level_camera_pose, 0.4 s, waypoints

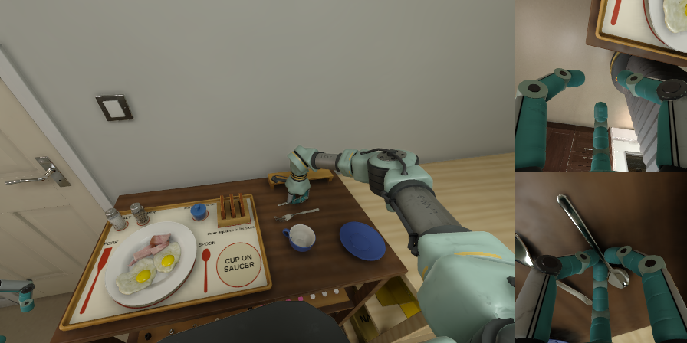R 161 636 567, 6 99 11, 68 -12 72, 5, tips 0 -11 145, 12 6 146, -7 3 146. L -479 463 106, 0 100 1, 60 0 80, 44, tips 0 30 147, 26 -15 147, -26 -15 147. Base. Head -15 40. Camera 651, 0 64 76, 100 0 0
R540659392506599511568488572005t500500500i500500500m500500500 L380616276500600501560500580044t500500500i500500500m500500500 B500500500 E500500

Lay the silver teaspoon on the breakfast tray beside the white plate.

R539653391506599511569488572000i496498498m503500498 L380616276500600501560499580044t500499499
